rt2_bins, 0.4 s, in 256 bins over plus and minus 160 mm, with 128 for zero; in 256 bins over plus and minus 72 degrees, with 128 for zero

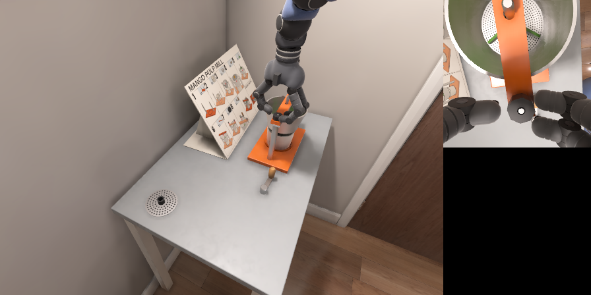R 826 -211 202, 0 0 -100, -97 -24 0, 32, tips 0 -28 158, 15 26 160, -15 26 160. Base. Camera 453 280 618, 59 -44 -68, -60 -80 -1

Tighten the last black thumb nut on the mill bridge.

0 126 130 128 127 128 207 200 128 128 128 128 128 128 128 128 128 128 128 128
